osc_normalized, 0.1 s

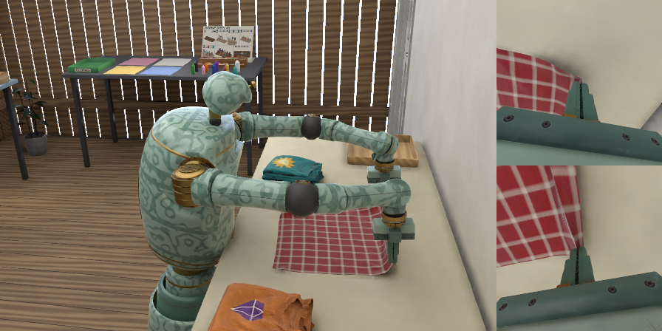R 665 -160 58, 6 0 -100, 100 5 6, 2. L 662 214 58, 5 1 -100, 100 5 5, 2. Base. Camera 490 -1494 919, -16 90 -40, 99 17 -3

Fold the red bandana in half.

[-0.034, -0.002, 0.021, 0.005, -0.039, 0.001, 1.00, -0.042, -0.002, 0.022, 0.000, -0.039, -0.006, 1.00, 0.000, 0.000, 0.000]
